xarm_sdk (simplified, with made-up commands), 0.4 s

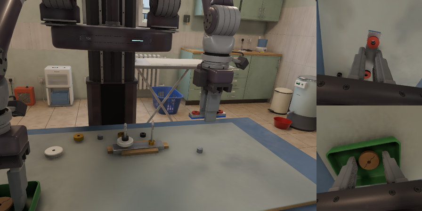R 625 -231 28, 6 0 -100, 1 100 0, 51. L 487 197 103, 0 0 -100, 100 1 0, 19. Base. Camera 952 -72 308, -90 26 -34, 26 96 6
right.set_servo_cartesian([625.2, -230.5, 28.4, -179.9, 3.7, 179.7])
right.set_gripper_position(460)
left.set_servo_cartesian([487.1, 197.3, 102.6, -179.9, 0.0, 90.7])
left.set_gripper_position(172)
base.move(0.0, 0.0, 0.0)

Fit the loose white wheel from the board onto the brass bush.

right.set_servo_cartesian([623.5, -229.7, 39.5, -179.9, 3.6, 179.7])
right.set_gripper_position(459)
left.set_servo_cartesian([487.0, 197.4, 102.8, -180.0, 0.0, 90.7])
left.set_gripper_position(0)
base.move(0.1, -0.1, 0.0)
